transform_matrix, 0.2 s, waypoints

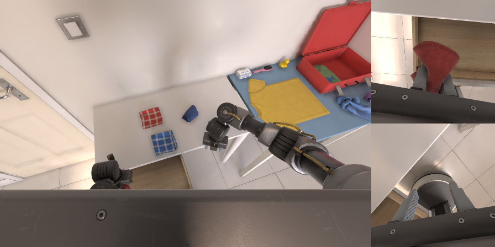R 425 -144 832, -2 -6 -100, -25 -97 6, 60. L 257 282 829, 0 0 -100, 16 -99 0, 19. Base. Head 0 60. Camera 116 0 1623, 50 0 -87, 0 -100 0
right matrix: 0.969 -0.248 -0.020 0.425 -0.248 -0.967 -0.062 -0.144 -0.004 0.065 -0.998 0.832; gripper: 0.060
left matrix: 0.987 0.158 -0.003 0.257 0.158 -0.987 -0.001 0.282 -0.003 0.000 -1.000 0.829; gripper: 0.019
base: 0.000 0.000 0.000
head: 0.000 1.046

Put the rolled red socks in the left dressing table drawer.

right matrix: 0.969 -0.248 -0.020 0.426 -0.248 -0.967 -0.062 -0.144 -0.004 0.065 -0.998 0.832
left matrix: 0.963 0.269 -0.003 0.241 0.269 -0.963 -0.001 0.276 -0.004 0.000 -1.000 0.817; gripper: 0.017
